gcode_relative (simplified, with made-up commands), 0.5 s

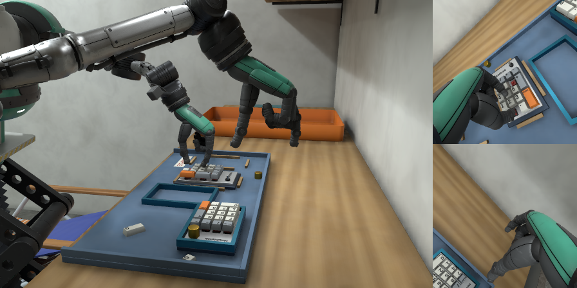R 606 -249 195, 0 0 -100, 100 0 0, 56, tips 15 -4 125, 15 90 126, 6 43 75, -10 40 66, -21 39 60. L 485 61 62, -11 3 -99, -97 23 12, 14, tips 15 -27 124, 15 -69 126, 6 -43 74, -10 -40 66, -21 -39 59. Base. Camera 498 -824 347, 4 96 -27, 100 -5 -1

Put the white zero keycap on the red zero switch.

T1 G91 G1 X0.0 Y0.0 Z0.0 A0.0 B0.0 C0.0 S30.8
T1 M100 (thumb) 0.1 11.3 0.1
T1 M100 (index) 0.0 -17.7 -0.2
T2 G91 G1 X-32.2 Y-76.8 Z7.0 A-0.4 B-2.0 C-12.7 S13.6
T2 M100 (index) -0.9 2.0 -1.0
